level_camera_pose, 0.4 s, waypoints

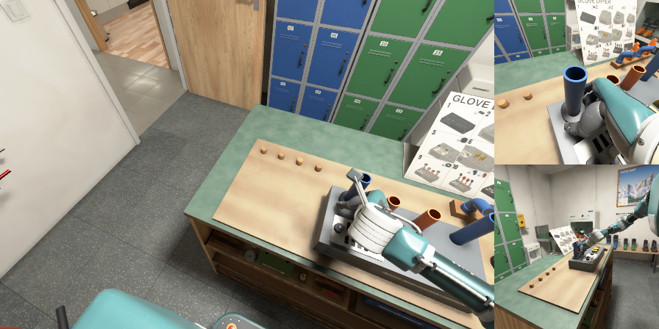R 295 565 313, -19 85 50, 93 -1 36, 37, tips 15 10 124, 15 80 125, 6 45 62, -10 43 56, -22 42 51. Base. Camera 663, 0 79 62, 100 0 0
R574641328481585550593499536037t500500500i500500500m500500500r500500500l500500500 B500500500

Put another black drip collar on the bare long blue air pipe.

R574635328481585550593499536046t500494500i500508500m500498508r500498506l500498505
